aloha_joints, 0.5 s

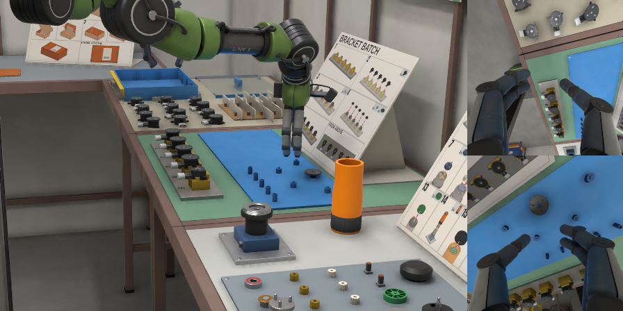R joints -18 11 73 33 -59 122, 533 -17 875, -1 -1 -100, -41 -91 1, 46, tips 0 -32 145, 12 31 147, -12 31 146. L joints 48 -16 121 36 -87 117, 332 401 991, 0 0 -100, 95 -32 0, 46, tips 0 32 145, 12 -31 147, -12 -32 147. Torso joints 792. Base. Camera 13 -1514 1311, 24 93 -28, 97 -25 2
[0.835, -0.282, 2.114, 0.632, -1.520, 2.048, 0.37, 0.000, 0.032, 0.145, 0.012, -0.031, 0.147, -0.012, -0.032, 0.147, -0.320, 0.195, 1.270, 0.578, -1.034, 2.127, 0.37, 0.000, -0.032, 0.145, 0.012, 0.031, 0.147, -0.012, 0.031, 0.146, 0.792, 0.000, 0.000, 0.000]

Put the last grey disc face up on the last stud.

[0.836, -0.283, 2.115, 0.633, -1.521, 2.047, 0.37, 0.000, 0.033, 0.145, 0.012, -0.031, 0.147, -0.012, -0.032, 0.147, -0.298, 0.296, 1.055, 0.542, -0.836, 2.238, 0.37, 0.000, -0.032, 0.145, 0.012, 0.031, 0.147, -0.012, 0.031, 0.146, 0.792, 0.000, 0.000, 0.000]
